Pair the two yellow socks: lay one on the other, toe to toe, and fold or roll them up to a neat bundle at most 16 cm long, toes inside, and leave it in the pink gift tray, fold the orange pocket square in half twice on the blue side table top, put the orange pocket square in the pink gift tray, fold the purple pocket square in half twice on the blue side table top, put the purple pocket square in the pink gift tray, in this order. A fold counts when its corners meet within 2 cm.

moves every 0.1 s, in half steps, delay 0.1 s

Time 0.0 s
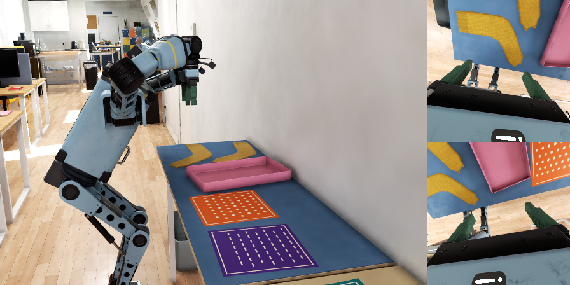C516 R478571657500600500521500402110e428539604 L468584732500600500520500402110e461558804

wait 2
L499500497499500502500
L496502494497498503500
L491504490493498506500e499498502
L487504488491498507500e498494506
L486502486490496509500e499500508
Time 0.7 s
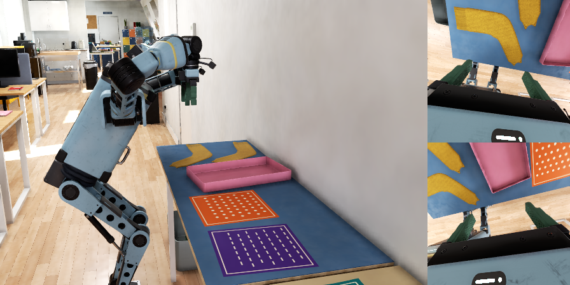C516 R478571657500600500521500402110e428539604 L466584730497600496521497402110e461557804

L482504482488494513500e499500508
L479504476485494516500e499500508
L478500474482492517500e498498510
L475498471481490520500e497498512
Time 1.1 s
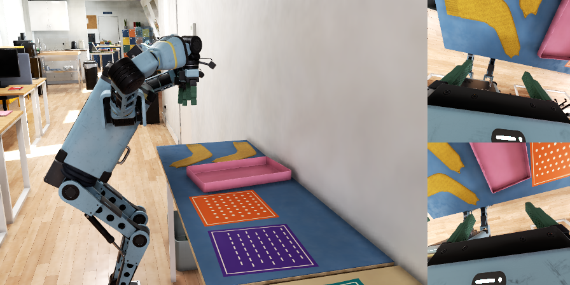C516 R478571657500600500521500402110e428539604 L463585727489599488525491404110e461557805

L472496469480488522500e497498512
L470494466477486525500e498502514
L470486462476484527500e498502516
L471482460475480531500e496496516
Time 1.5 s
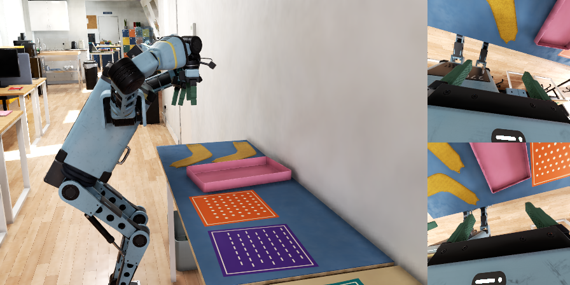C516 R478570657500600500521500402110e428539604 L456584719473592470537481409110e461557809

L472476458475478535500e495496517
L476468458474476537500e496502520
L483462456473472539500e496502520
L491456458472468543500e495502522
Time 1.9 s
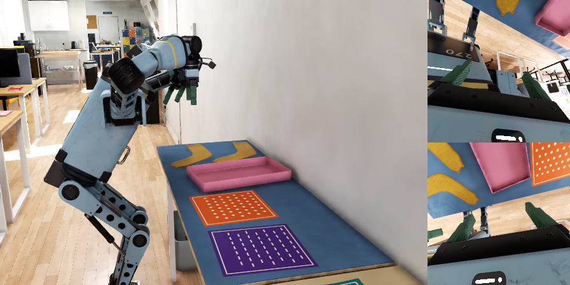C516 R478571657500600500521500402110e428539604 L451578710459575448558477422110e460557812

L499450459473464545500e494498519
L512446460474462548500e493498523
L526444463475458550500e494500521
L541444469474454552500e495506522
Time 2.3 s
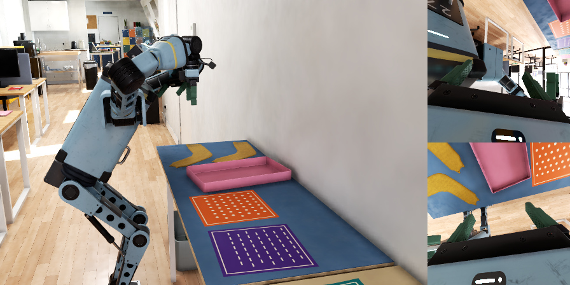C516 R478571657500600500521500402110e428539604 L452567701455547424583489445110e458556817

L555444475476452555500e492500525
L572448482477450556500e492500525
L588454490478448558500e493502523
L601464502478444558500e492504525
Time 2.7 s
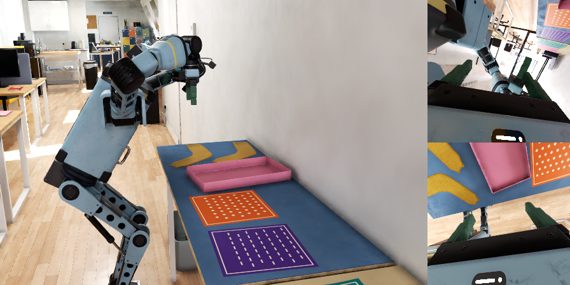C516 R478570657500600500521500402110e428539604 L463556696471520407595516473110e457556821

L612478516480442559500e489500526
L620492529481440562500e489502526
L625508544483438562500
L627524558486436561500
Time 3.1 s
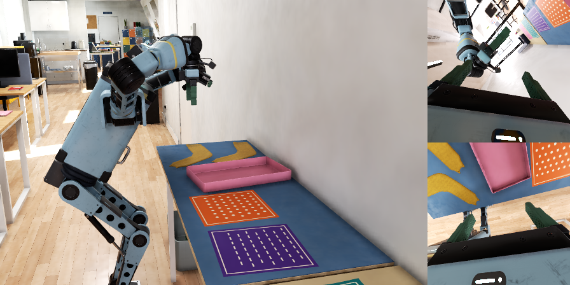C516 R478571657500600500521500402110e428539604 L490552700514500401578561511110e454557827

L625540575489436560500e487500527
L615558588489434560500e489500521
L604576601490434561500e488502523
L589584610493434560500e486498523
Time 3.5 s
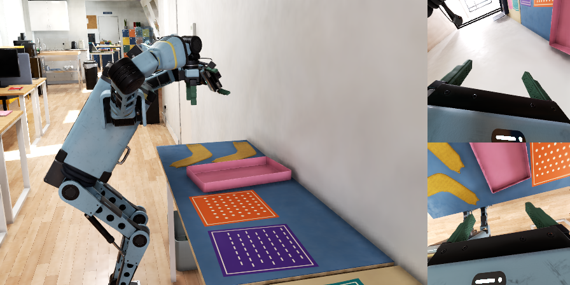C516 R478570657500600500521500402110e428539604 L516562717558509419531590532110e452557833

L570596619496434559500e487500521
L549596619500436554500e488498519
L528586611505440545500e492494510
L510572597510446539500e496490500
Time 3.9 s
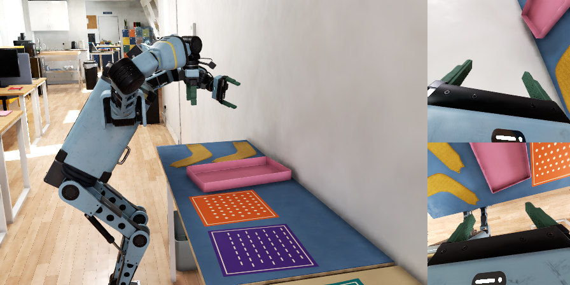C516 R478571657500600500521500402110e428539604 L529580740579533448482593532110e450557836

L496560594511450537500e495492502
L484546593506454539500e490498513
L473534588499458540500e488502519
L461530579498462542500e487504521
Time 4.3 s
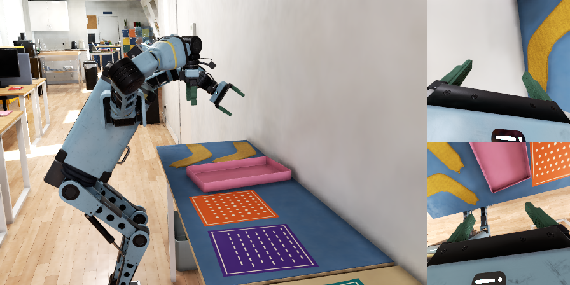C516 R478571657500600500521500402110e428539604 L528594763577561484442579520110e447556840

L452526569497468544500e487506521
L445524560497474544500e490512520
L442518552498478542500e490512520
L438514546499482540500
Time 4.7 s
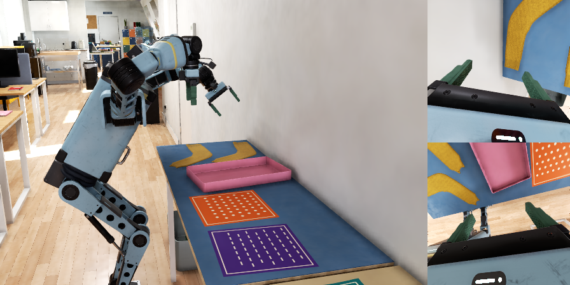C516 R478571657500600500521500402110e428539604 L519599776559581497419559504110e445558843

L437510537498486538500
L440504532498488536500
L444500527498492532500e493510512
L447498524499494530500
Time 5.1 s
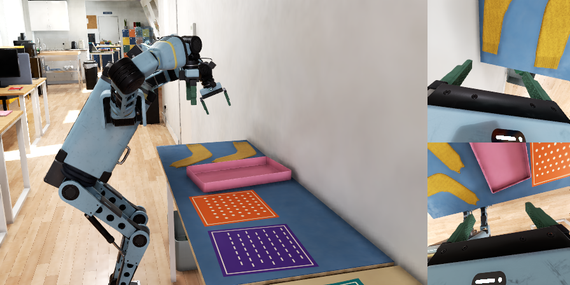C516 R478571657500600500521500402110e428539604 L505602785533594501406533493110e442558847

L450498521498496527500
L456492517499498523500
L460492514498500521500
L468494511499500519500
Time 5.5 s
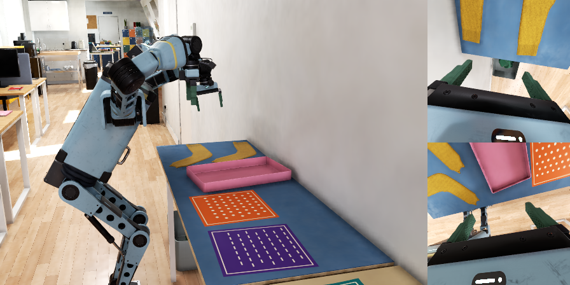C516 R478571657500600500521500402110e428539604 L494601790513599501401513489110e440560850

L473496508498500514500
L480496507500500511500
L485496505499500508500e501508503
hold
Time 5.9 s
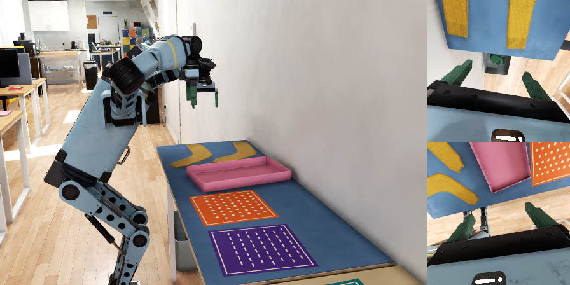C516 R478571657500600500521500402110e428539604 L488600792502600500401502489110e439560851

L497500501
hold
hold
hold
hold
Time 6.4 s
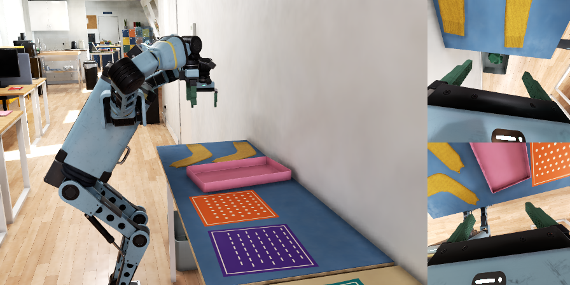C516 R478571657500600500521500402110e428539604 L487600793500600500401500489110e439561852

R499502502502502501500
R497502503506504502500
R496504505510508502500
R495506507514512503500e493512491
R494508510517514507500e491512490
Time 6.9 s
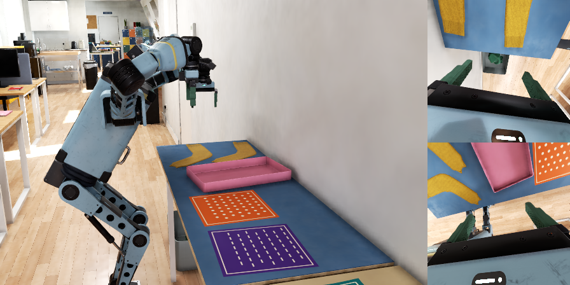C516 R478571658499600505517506402110e427541602 L487600793500600500401500489110e439561852

R493508512520516508500e492516488
R491508516524520510500e492524484
R490508520527524513500e492528482
R490506524531526515500e492532482
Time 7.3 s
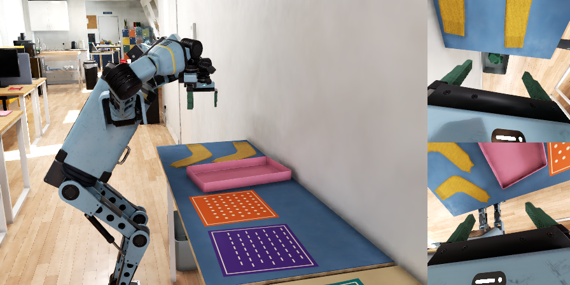C516 R476573660495598519505520402110e426544600 L487600793500600500401500489110e439561852

R489502526536528519500e491538479
R490498530538530524500e493540480
R491494533541530527500e497544481
R491490537543532533500e499546482
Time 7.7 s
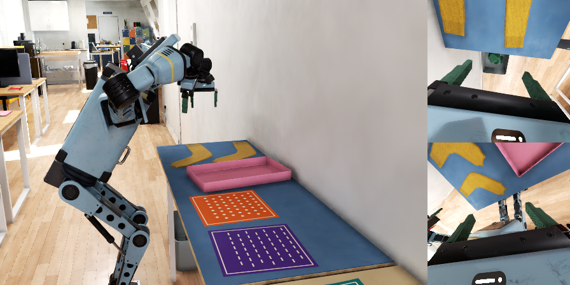C516 R474573666488588545481542412110e424552596 L487600793500600500401500489110e439561852

R492482540545532538500e501554481
R495474539545530544500e507558483
R499466540547528549500e512558487
R501460539548526556500
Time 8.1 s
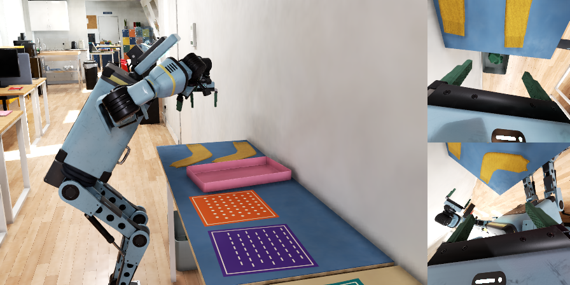C516 R472569675480560577444557441110e425566591 L487600793500600500401500489110e439561852

R504454538547522565500
R509448536545516570500e527560498
R515442532544510576500e534558501
R520440530542502582500e541562506
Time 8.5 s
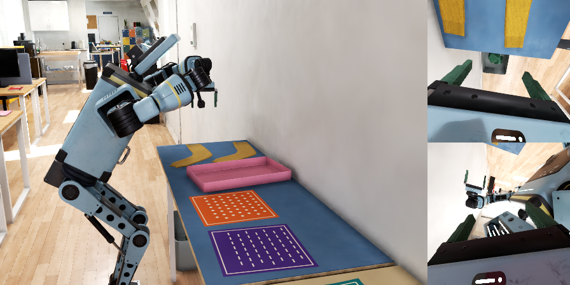C516 R473558684473518595412536468110e431579591 L487600793500600500401500489110e439561852

R525440529539494589500e547558513
R531442530535488594500e547550517
R538446533530480596500e555546524
R542452539525472599500e561540531
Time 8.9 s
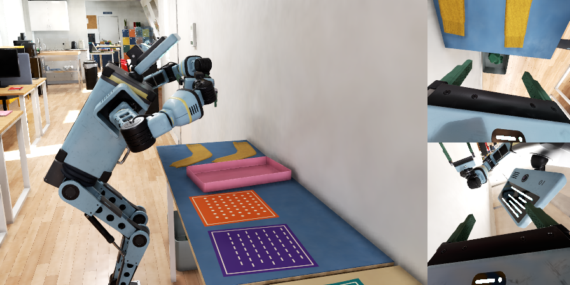C516 R478547689471477593406489467110e438588593 L487600793500600500401500489110e439561852

R548458547519464603500e565530537
R558466560514460605500e567526542
R571476574506464606500e566516544
R583490581501474600500e563506547
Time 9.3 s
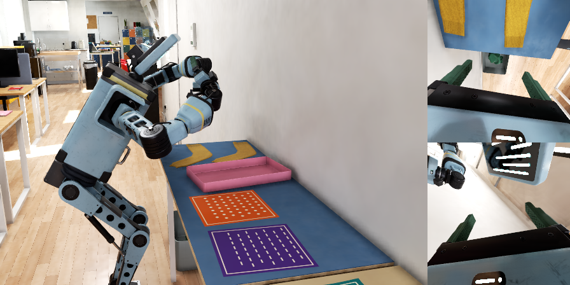C516 R489537699479444580449436442110e453596601 L487600793500600500401500489110e439561851

R589502579492488588500e554498543
R587514572486498576500e543492537
R582526568485502569500e537492532
R576536568482504566500e536486534
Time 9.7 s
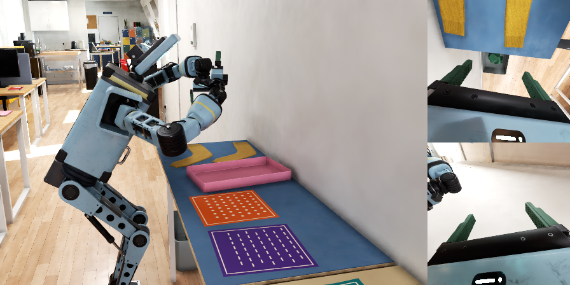C516 R507536717507443582508419442110e465596610 L487600793500600500401500489110e439561851

R568546567478506564500
R558554565477506562500
R546562562473506560500
R535570557472508558500e529478535
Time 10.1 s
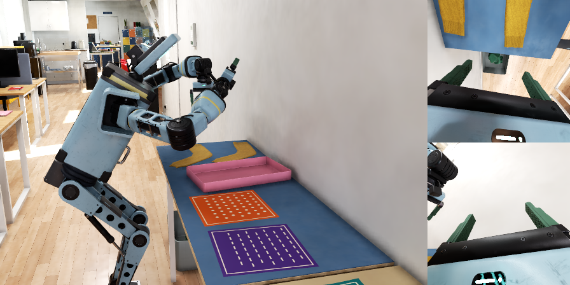C516 R521546732531465588546424454110e472592618 L487600793500600500401500489110e439561852

R525574551470508557500e528482537
R513578547467508554500e526476537
R504578538466510551500e524470536
R494578530465512548500e522468537
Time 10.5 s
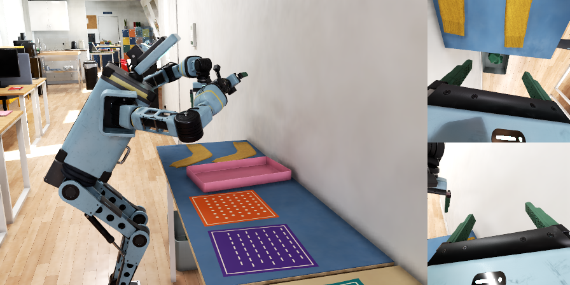C516 R527561744543501590574442466110e479587626 L487600793500600500401500489110e439561852

R490578520464512546500e519468534
R486574507465514544500e515462532
R483574493465516544500e512466529
R480564481465520544500e509464525
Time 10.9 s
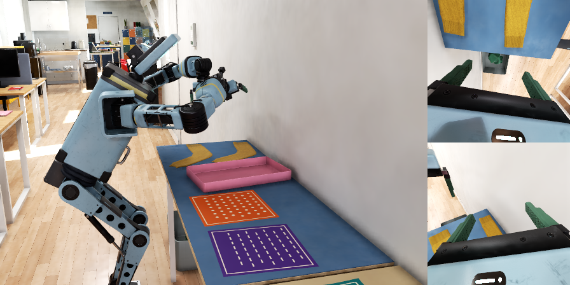C516 R525579749544540581588463471110e483580633 L487600793500600500401500489110e439561852

R479564468465522544500e507466520
R479554457466524542500e500462515
R475548449466526540500e500468511
R474538446468526537500e498466510
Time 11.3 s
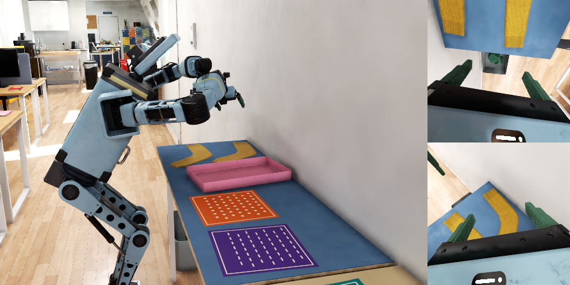C516 R521592743537571560592484463110e484573637 L487600793500600500401500489110e439561852

R473532444469526535500e497470507
R471522443471526534500e496472505
R471514443473526530500e496474505
R472510446474524526500e495476502
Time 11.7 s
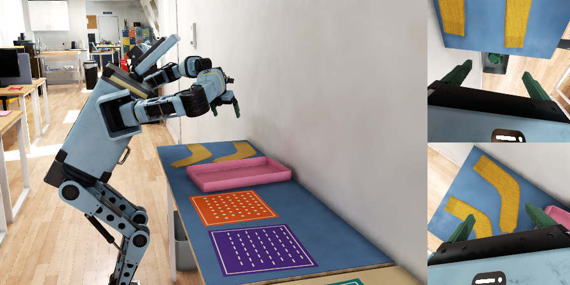C516 R515599731524590536585498448110e483566638 L487600793500600500401500489110e439561852

R472506452476520523500e496478505
R474502457478518521500e496478505
R477498460480516518500e496480505
R478498465481514514500e497486503
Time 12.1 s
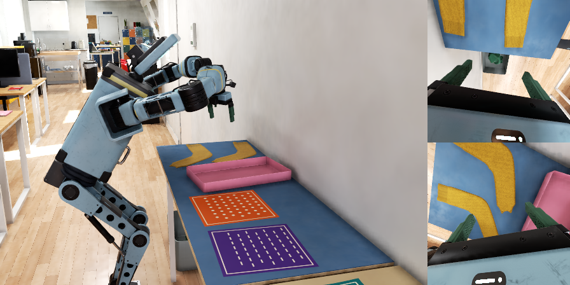C516 R509601720511598516575502434110e482562638 L487600793500600500401500489110e439561852

R482496471484512513500e497486503
R484496476487510510500
R489496480491508507500
R493498486493506506500
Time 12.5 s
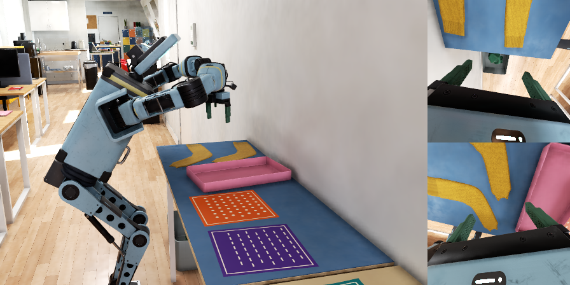C516 R505600713502600503568500427110e481558639 L487600793500600500401500489110e439561852

R495498491496504505500
hold
hold
R503512499500500500460 L512508498500500500460
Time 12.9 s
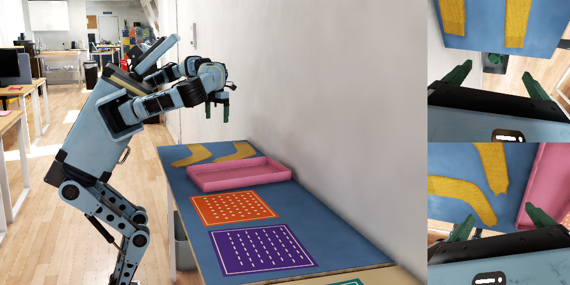C516 R504600712500600500566500425110e481558639 L487600793500600500401500489110e439561852

R506528500500500500460 L525520497500500500460
R510550502500500500460 L544538492502500501460
R514570503498500499460 L560552490502500501460
R516588502498500499460e510532502 L574568487500500500460
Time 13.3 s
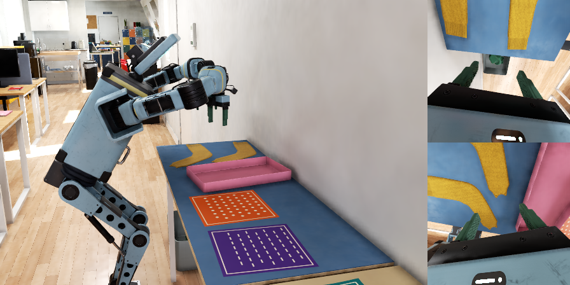C516 R505606712500600500566500425079e482561638 L492604792500600500401500489077e442563849

R516596504500500500472 L586576485500500500473
R516592504 L590580485
R514580502 L588578484e543538442
R510556502 L580570485e537528442
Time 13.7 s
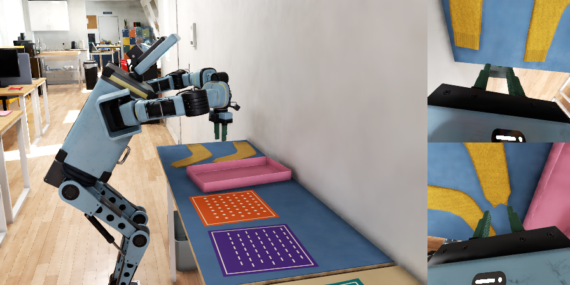C516 R509627713500600499566500425037e485572640 L512622788499600500401499489036e455573836

R506534502 L569558489e532526444
R502514501 L551542492e522524457
R500506500 L533528494
L516514498
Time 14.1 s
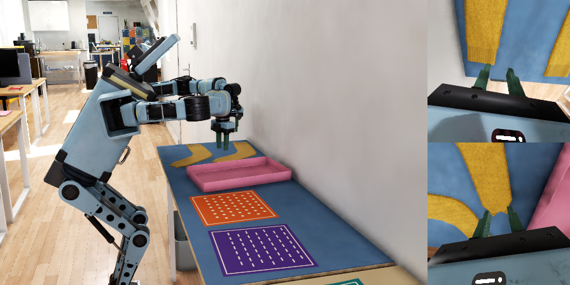C516 R510634713500600500566500425037e485574640 L524632786499600500401499489036e459577827

L504502500
hold
hold
R502506501 L506506502501498498500
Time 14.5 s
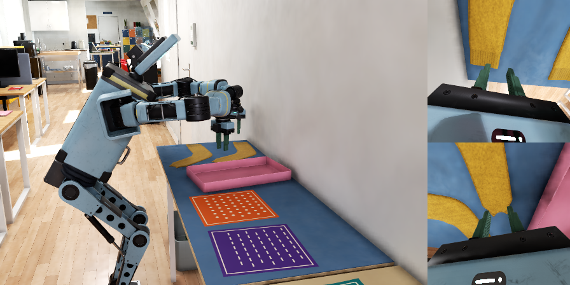C516 R510634713500600500566500425037e485574640 L526634786499600500401499489036e460579825

R501516503 L512516503501496498500
R501528507500498500500 L517528505500496500500
R503536510 L523536507500496500500
R503536510e505512513 L525536508500494500500
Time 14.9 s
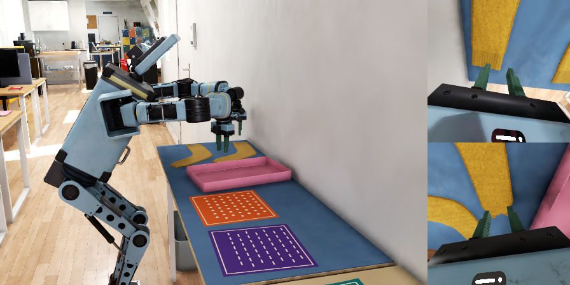C516 R510637714500600500567500425037e486576641 L528637786500600500401500487036e461580824

R503534508e504508510 L519532506
R502526505 L512526503499498497500
R498522499 L502524501
R500510500 L502510501
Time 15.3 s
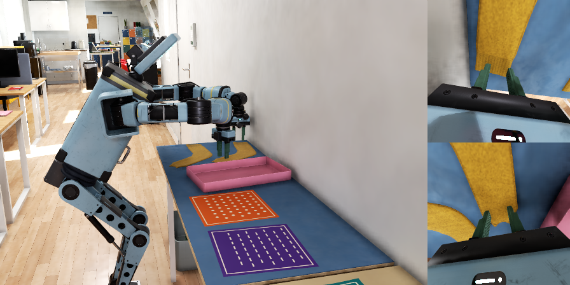C516 R511645715500600499567500426037e487578643 L532645787500600500401500484036e462585820

R500508500 L500506500
hold
hold
hold
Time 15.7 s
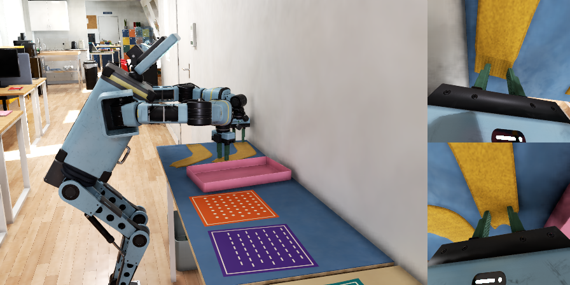C516 R511646715500600500567500426037e487579643 L533646788501600500401501484036e462586820

R500500500 L500502500
R500504500 L500504500
R500506500 L500506500
R500508500 L500508500
R500508500 L500508500
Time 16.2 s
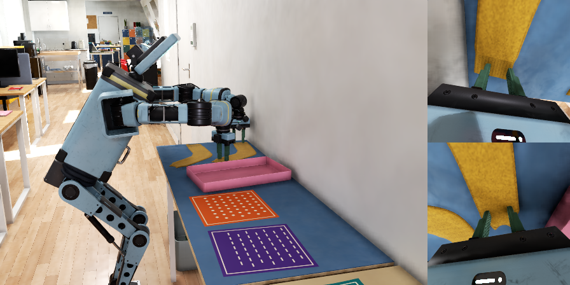C516 R511647715500600500567500426037e487580643 L533647788501600500401501484036e462586820

R500508500 L500506500
R500506500 L500504500
hold
hold
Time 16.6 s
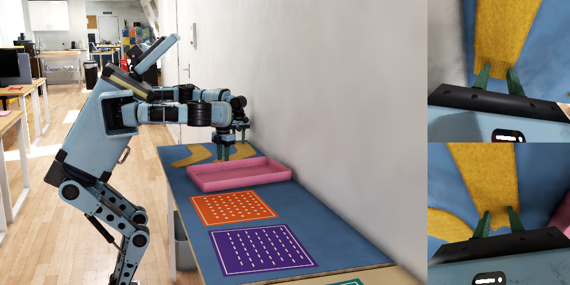C516 R511648715500600500567500426037e487580643 L533648788501600500401501484036e462587820

hold
hold
hold
L500504500
R500506500 L500506500
L500508500
hold
R500508500
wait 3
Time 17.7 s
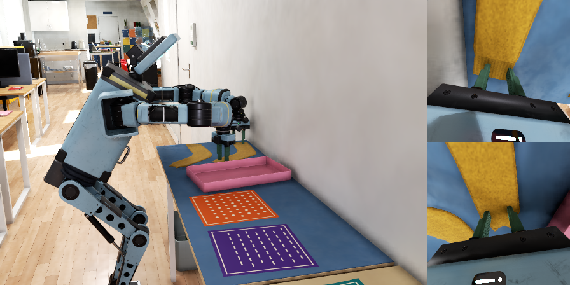C516 R511648715500600500567500426036e487580643 L533648788501600500401501484036e462587820

R498508499500498500493 L500508500500500500493
L499508502
hold
R501508498500502500493 L502508501501500503493
hold
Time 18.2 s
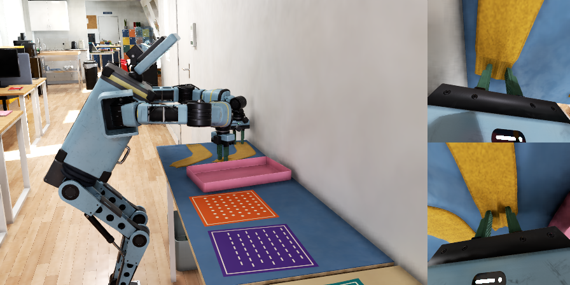C516 R511648716500600500567500426030e487580643 L532648788501600500401501484029e462587820

R499508497497500501493 L499508502500500500493
R501508498 L499508502
R501508498500500500494 L500508500500500500494
R501508498500500500500 L500508500
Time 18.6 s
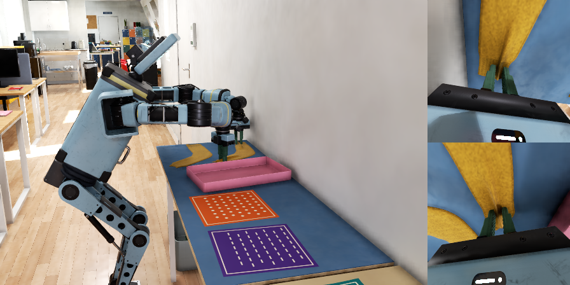C516 R511648715500600500567500426016e487580643 L533648788501600500401501484015e462587820

R499508497499500502497 L499508502499500502497
hold
R499508497500500500497 L499508502501500503497
hold
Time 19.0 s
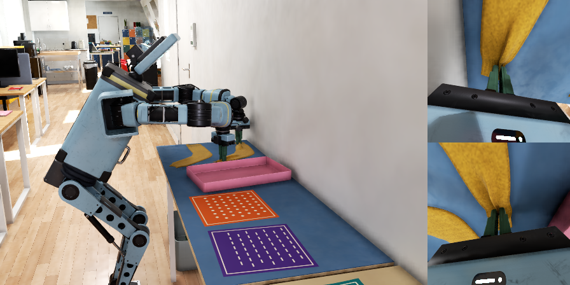C516 R511648715500600500567500426006e487580643 L533648788501600500401501484005e462587820

hold
L500508500500500500500
hold
R499508497497500501504 L499508502500498500504
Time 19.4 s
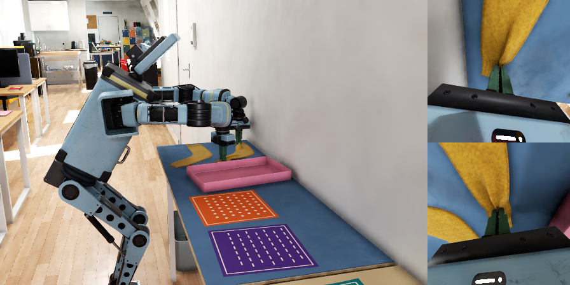C516 R511648715501600501567500426004e487580642 L533648788501600500401501484003e462587820

hold
R501502498 L499502502
R501492498 L500492500
R501474498 L500474500
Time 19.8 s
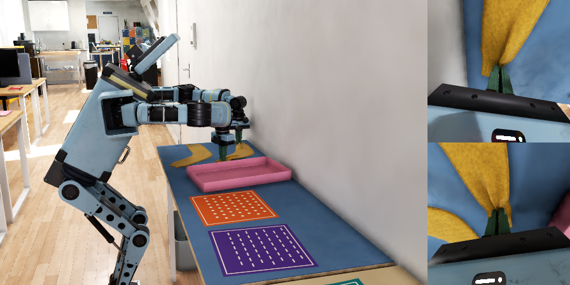C516 R511648715501600500567499426004e487580643 L533648788501600500401501484004e462587820

R500456500 L500456500
R498444499499498502500 L496444498499500502500
R495438496 L491436496
R487438488499496502500 L478438491500496500500
